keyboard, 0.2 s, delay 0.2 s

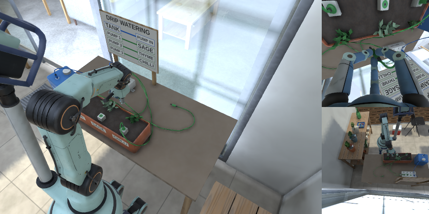R -208 809 736, -17 92 34, -35 -38 86, 10, tips 0 -15 147, 13 1 144, -11 3 144. Base. Camera 1855, 0 77 64, 100 0 0

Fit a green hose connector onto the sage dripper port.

> a33 f16 s9 i5 q10 j4 x10
